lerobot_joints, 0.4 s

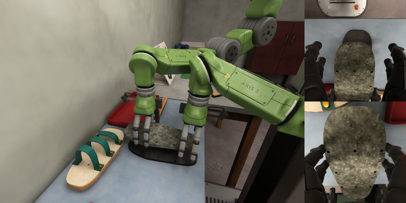R joints -41 2 53 40 141 120 -88, 422 115 854, -5 0 -100, -3 -100 0, 110, tips 18 -64 147, 18 63 147, -18 65 147, -18 -65 147. L joints -23 -42 32 116 47 -131 -21, 272 120 852, 4 -1 -100, 3 100 -1, 126, tips 18 74 147, 18 -74 146, -18 -74 147, -18 74 147. Torso joints 762. Base. Camera 285 569 1224, 23 -85 -47, -96 -27 2
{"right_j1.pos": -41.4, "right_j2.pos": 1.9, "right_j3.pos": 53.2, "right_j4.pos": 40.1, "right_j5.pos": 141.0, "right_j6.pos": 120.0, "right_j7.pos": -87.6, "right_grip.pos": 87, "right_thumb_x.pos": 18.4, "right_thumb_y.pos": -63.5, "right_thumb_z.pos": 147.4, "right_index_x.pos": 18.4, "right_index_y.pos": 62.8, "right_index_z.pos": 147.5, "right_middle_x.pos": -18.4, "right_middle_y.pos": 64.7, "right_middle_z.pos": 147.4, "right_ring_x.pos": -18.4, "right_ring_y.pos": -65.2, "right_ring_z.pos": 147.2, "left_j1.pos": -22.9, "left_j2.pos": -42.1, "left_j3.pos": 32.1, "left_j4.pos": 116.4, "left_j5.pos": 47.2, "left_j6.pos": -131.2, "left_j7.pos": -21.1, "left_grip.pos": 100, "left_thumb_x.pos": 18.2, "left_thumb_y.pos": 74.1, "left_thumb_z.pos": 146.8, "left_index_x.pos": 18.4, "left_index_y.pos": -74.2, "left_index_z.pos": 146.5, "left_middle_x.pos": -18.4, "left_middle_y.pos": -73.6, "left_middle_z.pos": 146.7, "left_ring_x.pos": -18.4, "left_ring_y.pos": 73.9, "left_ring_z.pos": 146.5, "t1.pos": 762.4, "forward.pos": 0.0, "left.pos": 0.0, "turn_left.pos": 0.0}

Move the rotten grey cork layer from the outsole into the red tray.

{"right_j1.pos": -34.6, "right_j2.pos": -4.7, "right_j3.pos": 58.4, "right_j4.pos": 44.0, "right_j5.pos": 138.0, "right_j6.pos": 124.0, "right_j7.pos": -87.5, "right_grip.pos": 76, "right_thumb_x.pos": 18.3, "right_thumb_y.pos": -33.0, "right_thumb_z.pos": 148.4, "right_index_x.pos": 20.4, "right_index_y.pos": 10.8, "right_index_z.pos": 144.4, "right_middle_x.pos": -16.4, "right_middle_y.pos": 17.7, "right_middle_z.pos": 146.4, "right_ring_x.pos": -16.4, "right_ring_y.pos": -17.2, "right_ring_z.pos": 146.2, "left_j1.pos": -20.2, "left_j2.pos": -44.2, "left_j3.pos": 47.7, "left_j4.pos": 110.0, "left_j5.pos": 61.3, "left_j6.pos": -149.3, "left_j7.pos": -10.2, "left_grip.pos": 100, "left_thumb_x.pos": 18.2, "left_thumb_y.pos": 74.0, "left_thumb_z.pos": 146.3, "left_index_x.pos": 18.4, "left_index_y.pos": -74.1, "left_index_z.pos": 146.6, "left_middle_x.pos": -18.4, "left_middle_y.pos": -73.7, "left_middle_z.pos": 146.6, "left_ring_x.pos": -18.4, "left_ring_y.pos": 74.0, "left_ring_z.pos": 146.4, "t1.pos": 762.4, "forward.pos": 0.1, "left.pos": -0.2, "turn_left.pos": 0.0}
